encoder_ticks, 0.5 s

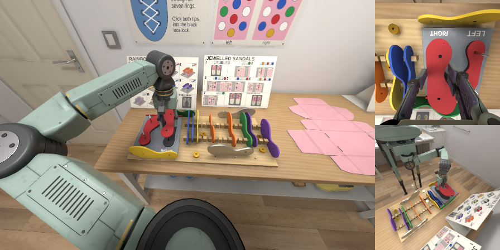R joints -74 106 73 113 69 99 138, 635 107 110, 0 0 -100, 0 100 0, 46. Torso joints 584. Base. Head 3 45. Camera 237 4 496, 71 4 -71, 5 -100 0
1203,3250,2881,3333,2833,3171,3615,46,584,0,0,2048,2081,2560

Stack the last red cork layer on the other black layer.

1204,3245,2893,3335,2838,3167,3604,37,584,0,0,2048,2081,2560
